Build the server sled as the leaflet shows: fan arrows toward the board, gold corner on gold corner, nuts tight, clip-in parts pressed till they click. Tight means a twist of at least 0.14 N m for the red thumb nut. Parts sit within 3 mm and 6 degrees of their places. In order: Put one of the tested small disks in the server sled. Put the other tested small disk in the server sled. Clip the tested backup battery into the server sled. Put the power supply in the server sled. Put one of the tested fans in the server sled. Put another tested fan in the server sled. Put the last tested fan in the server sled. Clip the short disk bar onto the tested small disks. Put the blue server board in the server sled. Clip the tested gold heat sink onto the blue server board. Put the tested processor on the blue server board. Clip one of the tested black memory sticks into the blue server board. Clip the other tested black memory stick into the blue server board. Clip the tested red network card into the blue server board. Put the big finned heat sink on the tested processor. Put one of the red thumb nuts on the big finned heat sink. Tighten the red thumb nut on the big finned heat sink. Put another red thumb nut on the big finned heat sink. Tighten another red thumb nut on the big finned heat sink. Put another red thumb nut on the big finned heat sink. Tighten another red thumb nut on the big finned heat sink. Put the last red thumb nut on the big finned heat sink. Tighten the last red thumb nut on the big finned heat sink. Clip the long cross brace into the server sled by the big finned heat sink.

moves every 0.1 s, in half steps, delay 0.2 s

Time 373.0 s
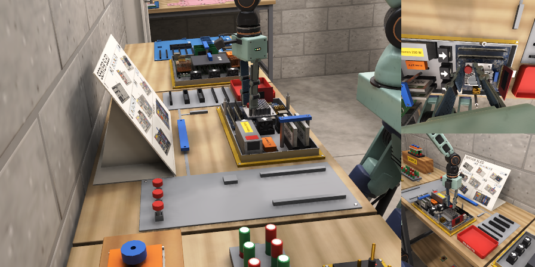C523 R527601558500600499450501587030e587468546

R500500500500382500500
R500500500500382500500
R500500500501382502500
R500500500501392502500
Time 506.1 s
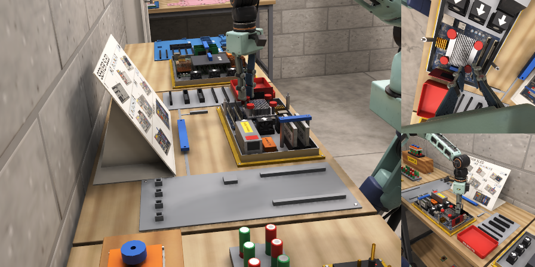C523 R526601575500600499427499432020e554498499

R500498500500450500509
R500500500500408500500
R500500500500386500500
R500500500498384501500e523466527
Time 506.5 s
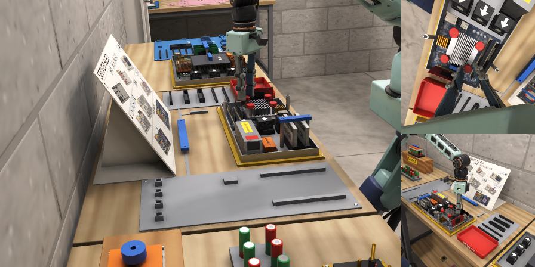C523 R526601575500600499438499422030e555496500

R500500500499386503500
R500500500501384502500
R502500499501384502500
R500500500500384500500
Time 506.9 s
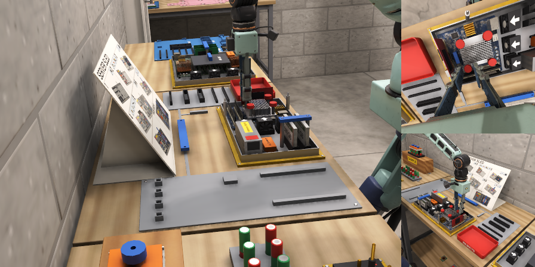C523 R526601575500600499508499400029e560488507

R500500500500384500500
R500500500498386501500e522480530
R500500500498384501500
R500500500501382502500
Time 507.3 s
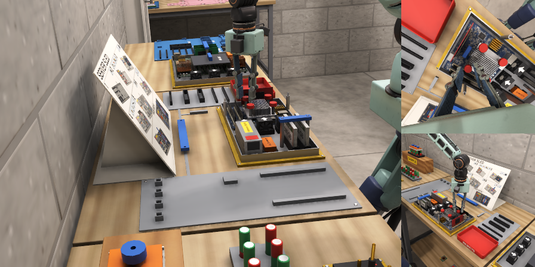C523 R526601575500600499587500452029e566482514

R500498500501384502500
R502498499498384501500
R500500500498384501500
R500500500501386502500
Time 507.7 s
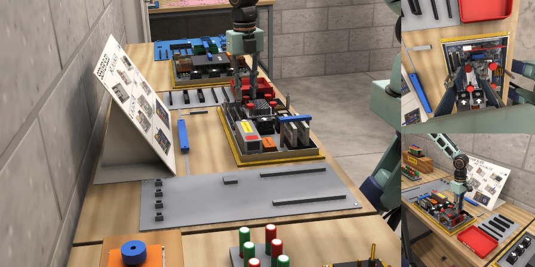C523 R526601575500600500593500536029e571478521

R500500500501384502500
R500500500500382500500e513494525
R498500501500384500500
R500500500500384500500
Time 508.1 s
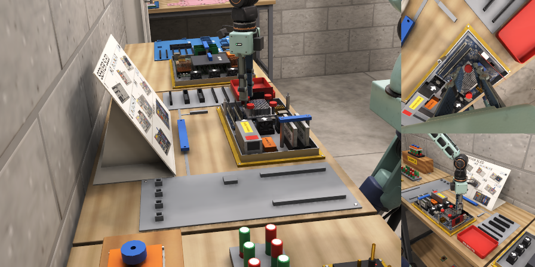C523 R526601574499600499532501595029e576476528

R500500500499384503500
R500500500499384503500
R500500500500384500500
R500500500500384500500
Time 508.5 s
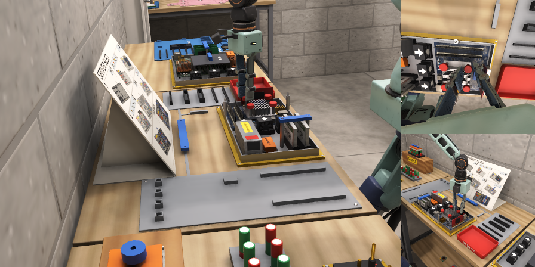C523 R526601575500600499457501590029e579474533

R500500500500384500500
R502500499501394502500
R500500500499432503500
R500500500498476501500
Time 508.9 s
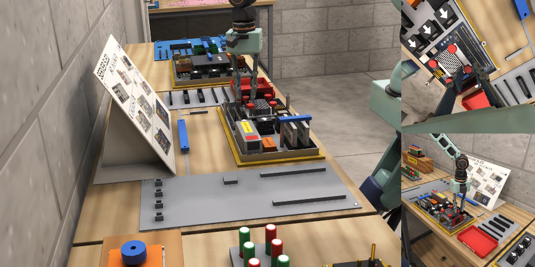C523 R526601575500600499401500515029e582474539

hold
hold
R500500500500548500484e489500481
R500500500502598499500
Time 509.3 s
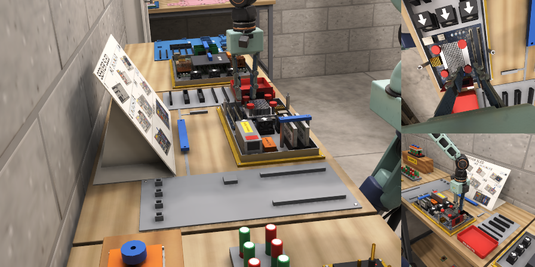C523 R526601574500600498401499484029e584474541

R499500498501616497500
R499500498499616498500
R499500498499616498500
R499500498499616498500
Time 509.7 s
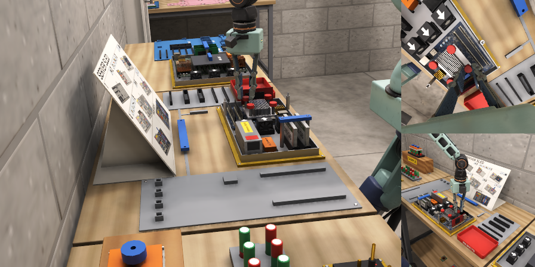C523 R526601575500600499409500541021e581474536

R499500498499616498490
R500500500499616498500
R500500500499616498500
R500500500499618498500
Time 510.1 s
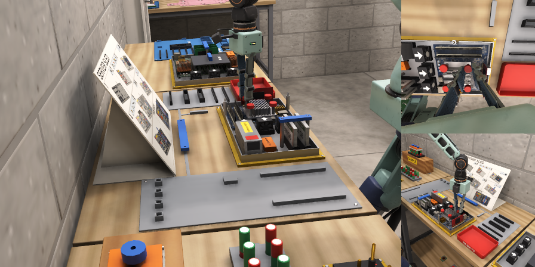C523 R526601575499600499473501596021e578475531

R500500500499616498500e477512469
R500500500499616498500
R500500500500616500500
R500500500500616500500
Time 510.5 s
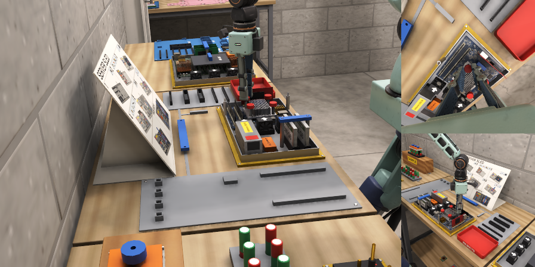C523 R526601575500600499556501583020e574476525

R500500500501616497500
R500500500501618497500
R500500500501616497500e472522462
R500500500501616497500
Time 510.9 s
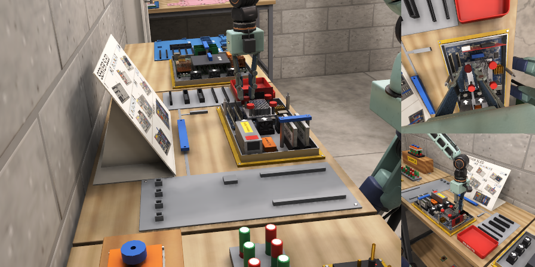C523 R526601575499600499598501521020e569479519

R500500500501616497500
R500500500499612498500
R500500500500454500500
R500500500501410502500
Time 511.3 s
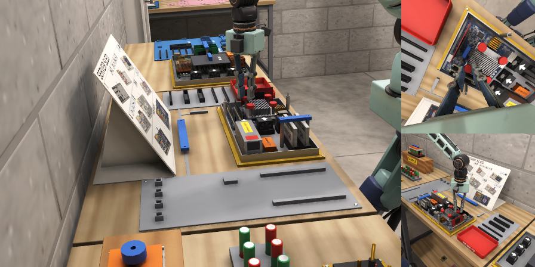C523 R526601575500600499572500430021e564484511

hold
hold
hold
R500500500501516502500
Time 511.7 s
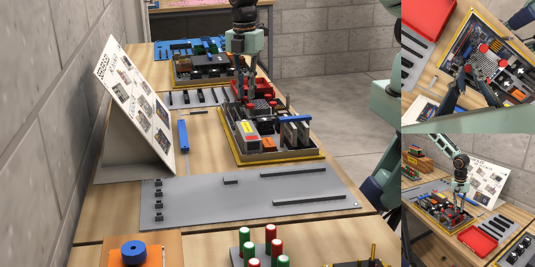C523 R526601575500600499584500445020e565483513

R500500500500532500500
R500500500500524500500
R500500500500510500500
hold
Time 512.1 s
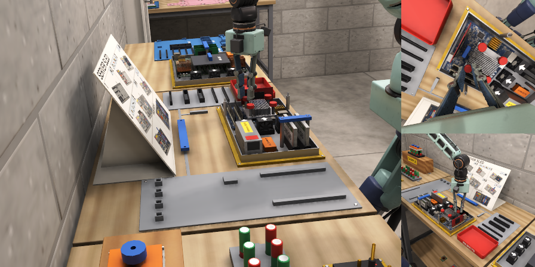C523 R526601575500600499577500436020e565483513

hold
R500500500500500500514
hold
hold
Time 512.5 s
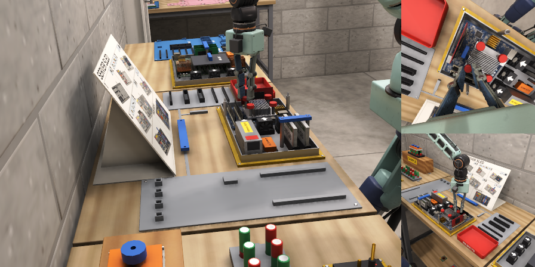C523 R526601575500600499575500433020e564483512

hold
hold
hold
hold
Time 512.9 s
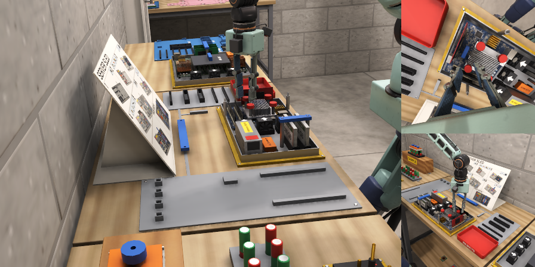C523 R526601575500600499575500433034e564483512

hold
R500480500
R496460495500496500500
R471450478501484502500e515488480
R445458459500472500500
R422476443500464500500
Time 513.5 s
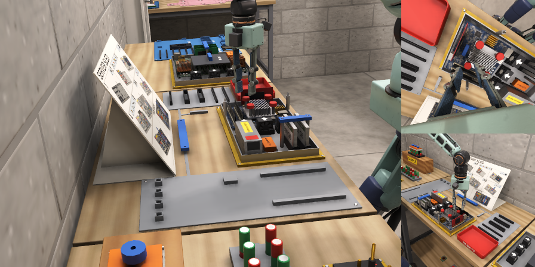C523 R525595574499600499576500435034e567481511

R412494436500458500500
R409508433500454500500
R409518433500452500500
R412526434501452502500
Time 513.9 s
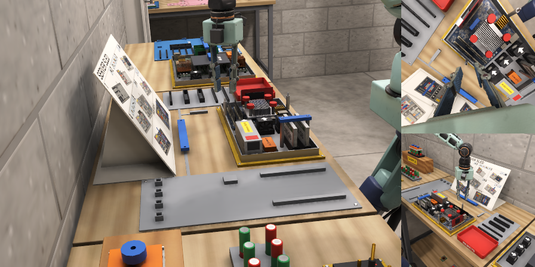C523 R508591561500600499592500460034e566483507

R412532436501454502500
R419540442501460502500
R432550449499466503500
R458550469499476503500
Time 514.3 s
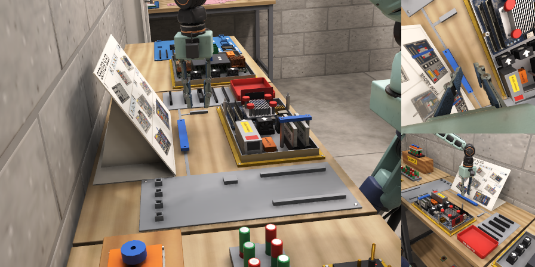C523 R489597547500600500600500494034e558491504

R478542486499486503500
R492524497
hold
R500500500
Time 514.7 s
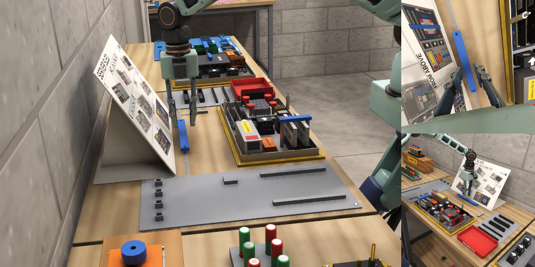C523 R480607540500600500599500510034e552499504

R500500500500500500500
hold
hold
R500508500500498500500
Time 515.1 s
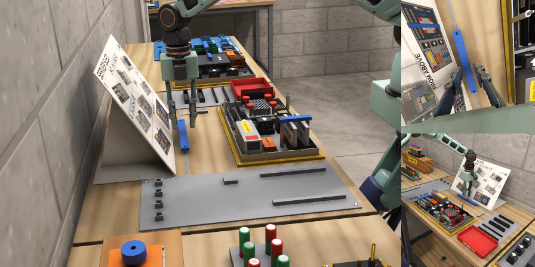C523 R480607540499600499600501510034e551500504

R499516498
R500520500
R500520500502500499500
R500516500
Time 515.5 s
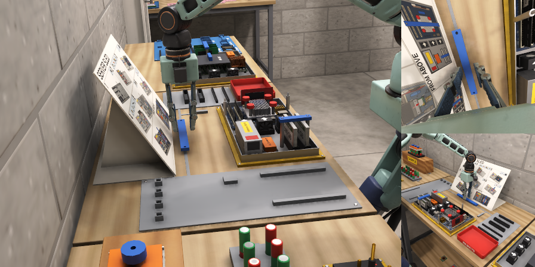C523 R480609540500600499599501511034e551501504

R499510498e497508493
R500504500e499504494
Re499500498
hold
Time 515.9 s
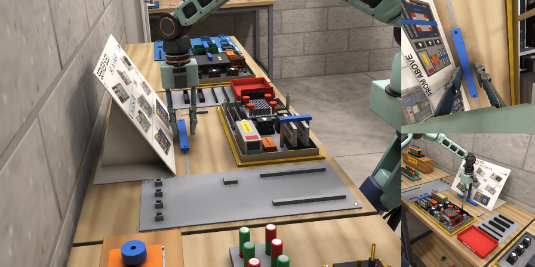C523 R480612540500600500599500511034e550503503

R500500500500500500479
hold
hold
hold
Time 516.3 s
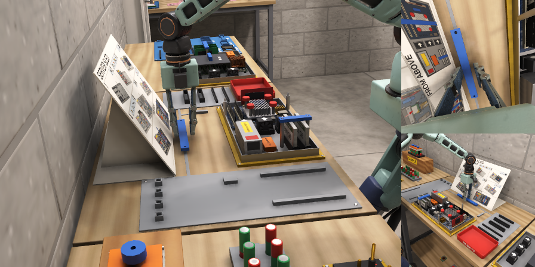C523 R480612540500600500599500511028e549503503

hold
hold
R500500500500500500490
hold
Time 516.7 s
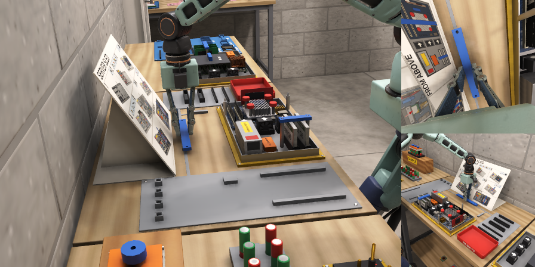C523 R480612540500600500599500511021e549503503

hold
hold
hold
R501482502500496500500
R509460505500488500500
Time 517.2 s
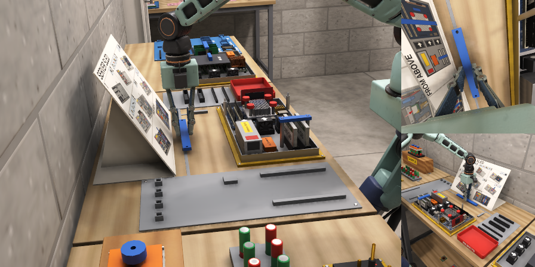C523 R480612540500600500599500511021e549503503

R531440515500470500500
R553434527500450500500
R576434538500434500500
R591440547499422498500
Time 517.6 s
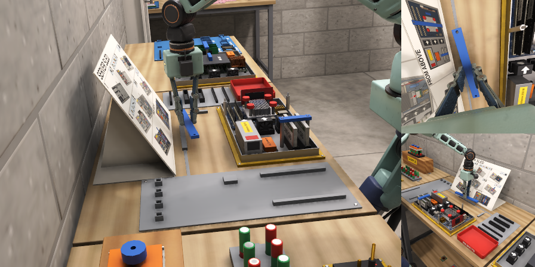C523 R485603542499600501596501527021e553497504

R600448548499414498500
R604454552499410498500
R606462551501412497500
R604472552501414497500e574456533
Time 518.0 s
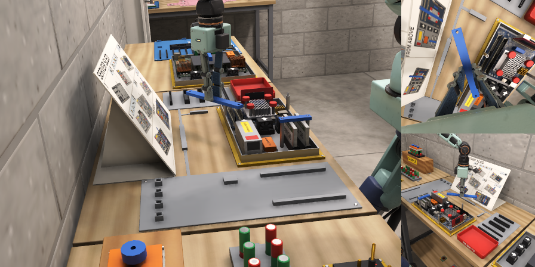C523 R504591552498600500564501577021e569479511

R602492551501422497500e563468529
R591512547501434497500e545480528
R562532531501452497500e516494521
R531540517499472498500
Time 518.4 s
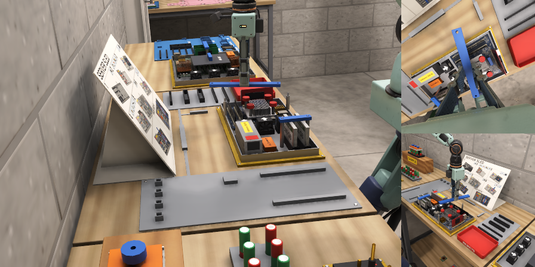C523 R524586562498600500515501599021e586469520

R510528507500486500500
hold
R502500499
hold
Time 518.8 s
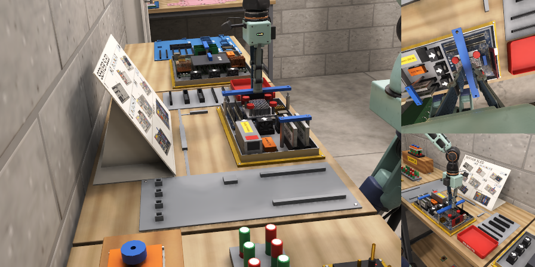C523 R533593567499600499489501599021e587468523

hold
R497504499
R497508499502502499500
R500512500
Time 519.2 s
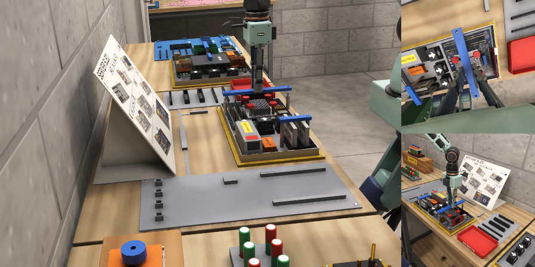C523 R533593567499600499490500599021e587468523

R500512500
R500510500
R500510500
R500512500
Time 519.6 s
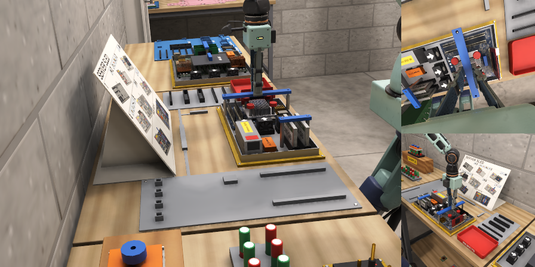C523 R533596567499600500490500600021e586469523

R500510500
hold
hold
R500508500
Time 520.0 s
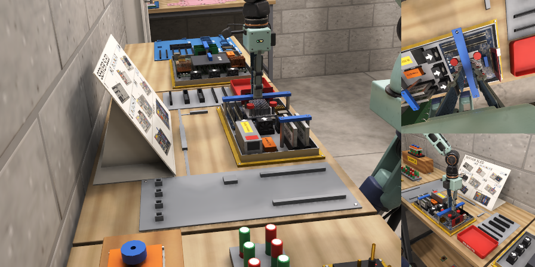C523 R533597567499600500490500600021e584470524

R500514500
R500520500
R500526500
R500526500
hold
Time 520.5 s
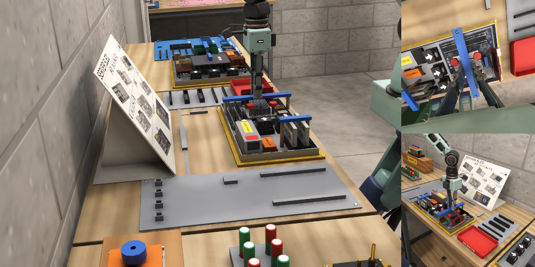C523 R533598567499600500490500600021e584470524

hold
R500514500
R500504500500500500513
R500502500
hold
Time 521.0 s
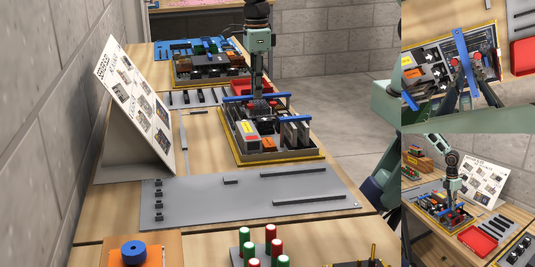C523 R533598567499600500490500600021e584470524

hold
R500496500
R500480500
R504460500
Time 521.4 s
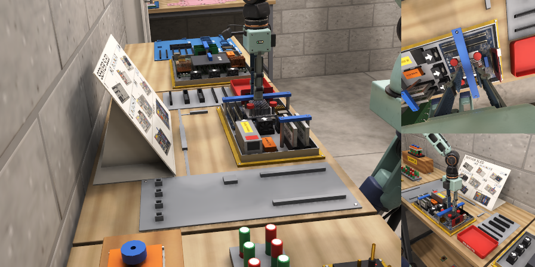C523 R533598567499600500490500600034e584470524

R516440502
R528424503499500498540
R537412503499500498540
R532408503499500498540
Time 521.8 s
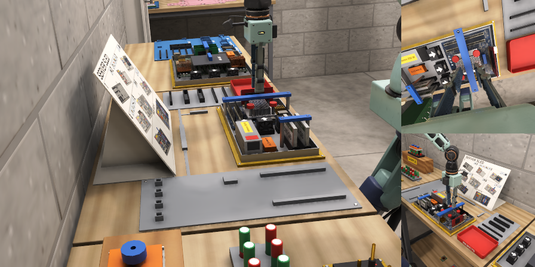C523 R534592567499600500490500600034e590467523

R503418501499500498534
R471438498
R461480496
R468514497
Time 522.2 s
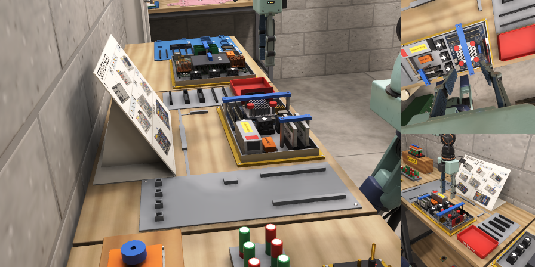C523 R540571568499600500490500600073e604462521

R484518498
R494508501
hold
hold
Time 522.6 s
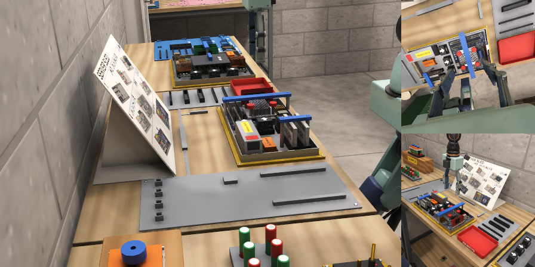C523 R533570567500600500490500599080e599464521

hold
hold
hold
hold
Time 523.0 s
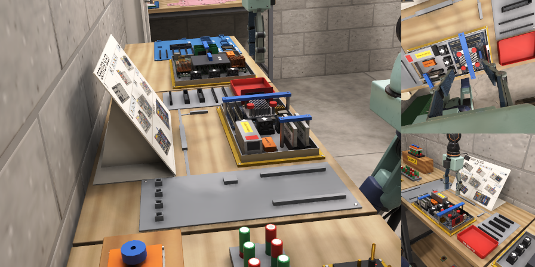C523 R533570567500600500490500600080e599464521

hold
hold
hold
hold
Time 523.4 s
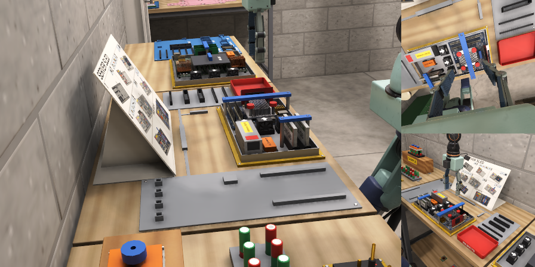C523 R533570567500600500490500600080e599464521

done
